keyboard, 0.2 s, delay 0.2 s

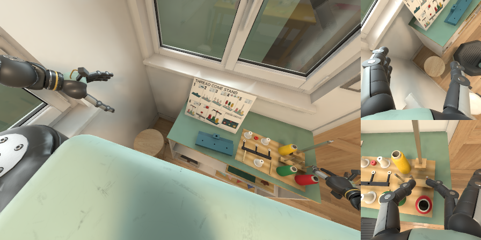R 741 684 99, 22 67 71, 95 1 -30, 21, tips 0 -20 145, 23 103 129, 0 18 146, -23 103 129. L -301 374 355, 52 75 41, 20 36 -91, 126, tips 0 76 145, 23 -74 147, 0 -74 147, -23 -74 147. Base. Camera 838, 0 86 51, 100 0 0

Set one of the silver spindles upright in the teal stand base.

-
